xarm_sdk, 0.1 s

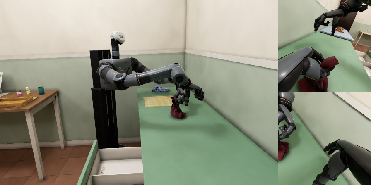R 746 -220 979, 9 12 -99, 59 80 15, 92, tips 17 -8 124, 29 101 125, 6 101 125, -13 41 66. L 594 -81 905, -36 -65 -67, -88 48 1, 0, tips 19 -40 124, 25 -61 123, 6 -52 127, -14 -43 56. Base. Camera 947 -1328 1338, -44 86 -26, 89 45 -4
right.set_servo_cartesian([745.9, -220.3, 978.8, 171.3, -0.2, 143.7])
right.set_gripper_position(816)
right.move_thumb(17.0, -7.5, 123.6)
right.move_index(28.6, 101.1, 124.7)
right.move_middle(5.6, 101.3, 124.7)
right.move_ring(-13.1, 40.6, 66.4)
left.set_servo_cartesian([593.8, -81.2, 905.2, 179.5, -48.1, -118.3])
left.set_gripper_position(0)
left.move_thumb(18.7, -40.3, 123.7)
left.move_index(24.9, -61.2, 122.6)
left.move_middle(5.6, -51.6, 126.8)
left.move_ring(-13.5, -42.6, 56.3)
base.move(0.0, 0.0, 0.0)

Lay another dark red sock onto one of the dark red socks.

right.set_servo_cartesian([746.0, -220.3, 978.3, 171.3, -0.2, 143.7])
right.set_gripper_position(815)
right.move_thumb(17.1, -7.5, 123.7)
right.move_index(28.1, 101.1, 124.7)
right.move_middle(5.6, 101.5, 124.6)
right.move_ring(-13.2, 40.6, 66.5)
left.set_servo_cartesian([605.2, -61.2, 905.5, 179.0, -55.6, -117.9])
left.set_gripper_position(1)
left.move_thumb(19.2, -61.5, 114.4)
left.move_index(24.6, -58.9, 122.1)
left.move_middle(5.6, -36.7, 119.0)
left.move_ring(-13.4, -42.3, 56.5)
